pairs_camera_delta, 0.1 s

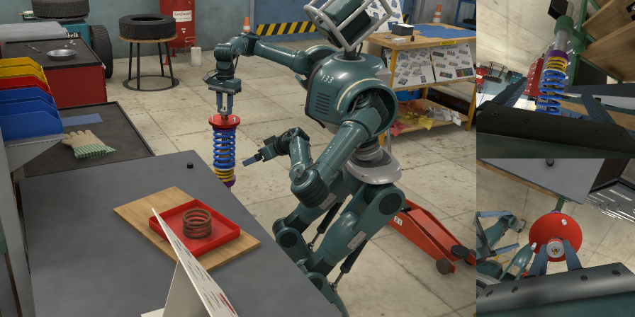R -48 -175 1784, -2 90 44, -86 -24 46, 30. L 65 -3 1757, -62 29 73, -65 33 -68, 105. Base. Camera 1602, 2 -90 -43

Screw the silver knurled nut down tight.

R: position x=-1 y=+0 z=+0 rotation rx=-0.6 ry=+24.5 rz=+12.6 grip=-9 | L: position x=+0 y=+0 z=+0 | base forward=+0 left=+0 turn_left=+0.0
